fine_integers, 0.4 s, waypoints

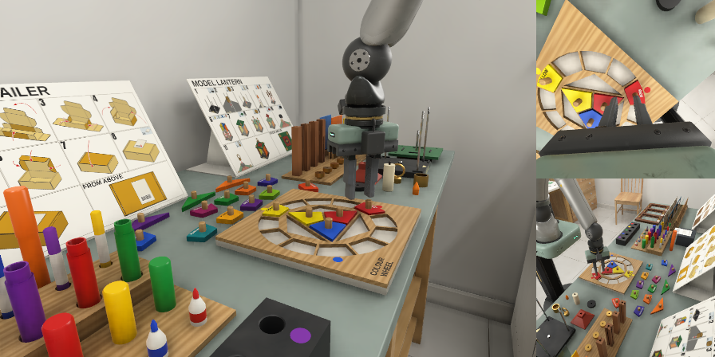R 443 -84 838, 0 0 -100, -71 -70 0, 28. Base. Camera 284 486 1040, 50 -81 -29, -85 -52 -3
44280,-8383,83782,-28959,12101,-43,2758,0,0,0

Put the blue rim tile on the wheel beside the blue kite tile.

56208,2098,84255,-28959,12114,-10,2758,-10,-7,0
